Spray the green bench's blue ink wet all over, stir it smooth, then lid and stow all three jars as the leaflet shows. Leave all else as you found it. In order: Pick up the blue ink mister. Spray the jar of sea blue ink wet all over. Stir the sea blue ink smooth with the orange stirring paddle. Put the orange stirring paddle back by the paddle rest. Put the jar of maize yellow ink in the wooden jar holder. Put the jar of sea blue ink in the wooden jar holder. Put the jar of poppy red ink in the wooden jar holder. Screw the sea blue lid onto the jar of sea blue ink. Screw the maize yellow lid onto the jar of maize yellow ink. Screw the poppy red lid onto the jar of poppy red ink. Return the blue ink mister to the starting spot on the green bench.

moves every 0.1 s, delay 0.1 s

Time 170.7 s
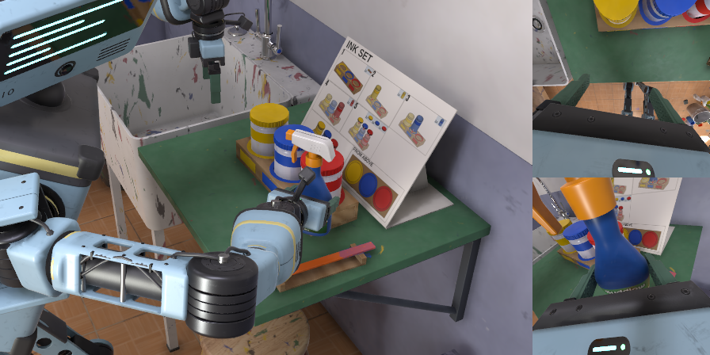C536 R522718535540534585590500457079e484671420 L468689598500600500522500402105e413657647

R448511491e494512486
R451515491e495517489
R461513493e496517493
R475508496e497513496
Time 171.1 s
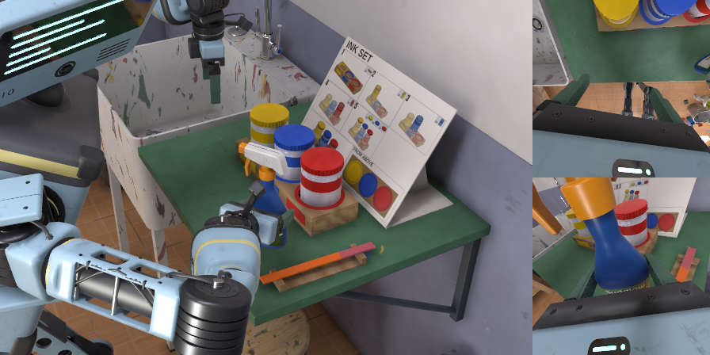C536 R500723532540534585590500457079e481676414 L468689598500600500522501402105e413658647

R488504499
R495502500
R499500500
hold
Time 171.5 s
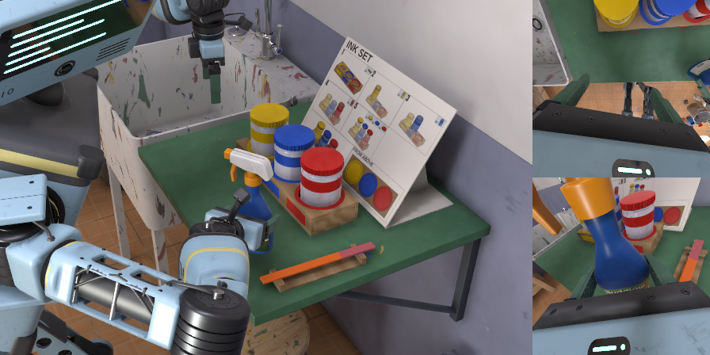C536 R496725531540534585591500458079e480680412 L468689598500600501522501402105e413657647

hold
hold
hold
hold
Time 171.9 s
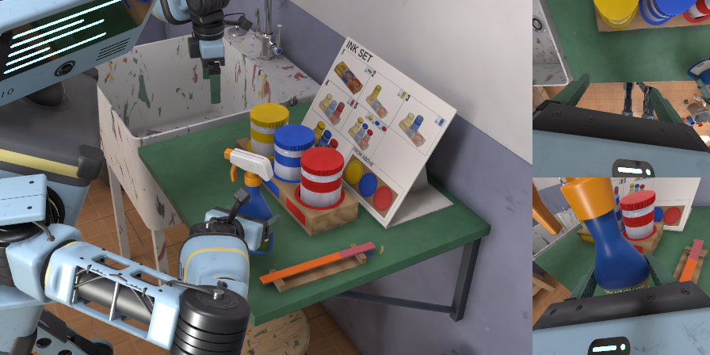C536 R496725531540534585591500458079e480680412 L468689598500600501522501402105e413657647

hold
hold
hold
hold
